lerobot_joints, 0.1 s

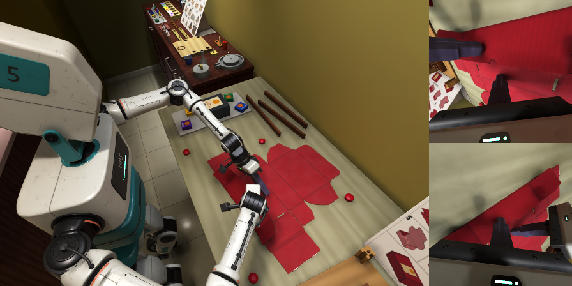R joints 78 39 -87 93 89 -62 71, 522 -83 41, 14 41 -90, 30 85 43, 0. L joints 88 20 -110 82 76 -34 92, 598 -24 18, 40 -46 -79, -24 79 -57, 0. Torso joints 371. Base. Camera 382 -484 874, 6 67 -74, 97 -21 -11
{"right_j1.pos": 78.4, "right_j2.pos": 38.7, "right_j3.pos": -87.0, "right_j4.pos": 92.7, "right_j5.pos": 89.4, "right_j6.pos": -61.9, "right_j7.pos": 71.0, "right_grip.pos": 0, "left_j1.pos": 87.6, "left_j2.pos": 20.4, "left_j3.pos": -109.7, "left_j4.pos": 81.7, "left_j5.pos": 76.4, "left_j6.pos": -33.5, "left_j7.pos": 92.5, "left_grip.pos": 0, "t1.pos": 370.5, "forward.pos": 0.0, "left.pos": 0.0, "turn_left.pos": 0.0}

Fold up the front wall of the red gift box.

{"right_j1.pos": 77.4, "right_j2.pos": 37.4, "right_j3.pos": -87.6, "right_j4.pos": 90.3, "right_j5.pos": 88.5, "right_j6.pos": -60.6, "right_j7.pos": 70.2, "right_grip.pos": 0, "left_j1.pos": 86.7, "left_j2.pos": 19.6, "left_j3.pos": -109.8, "left_j4.pos": 80.4, "left_j5.pos": 78.9, "left_j6.pos": -34.0, "left_j7.pos": 90.1, "left_grip.pos": 0, "t1.pos": 369.1, "forward.pos": 0.0, "left.pos": 0.0, "turn_left.pos": 0.0}
